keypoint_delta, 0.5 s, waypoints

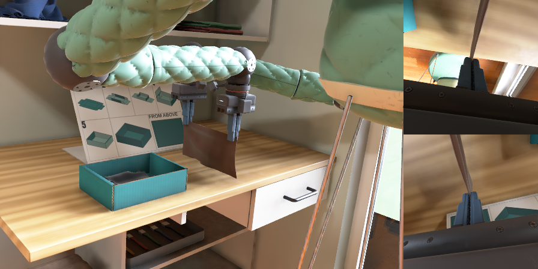R -26 283 1263, 0 100 0, -78 0 -63, 2. L 110 283 1098, 0 100 0, 78 0 63, 2. Base. Camera 1221, 2 25 97, 100 -7 0

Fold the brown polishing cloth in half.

R474502476504500502497500497 L474502475504500503497500497
